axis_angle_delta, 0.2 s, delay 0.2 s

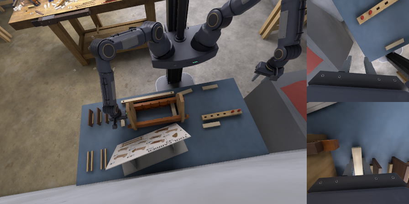R 452 -508 14, 0 0 -100, 0 -100 0, 25. L 421 358 192, 0 0 -100, -58 -82 0, 38. Base. Camera 794 -241 947, -43 -3 -90, 15 98 -10

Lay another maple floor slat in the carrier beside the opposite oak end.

right position: 0.0 0.0 2.4; rotation: -0.79 0.61 -0.03 0.3; gripper: 0.0
left rotation: -0.99 0.10 -0.02 0.1
base: 0.0 0.0 0.0
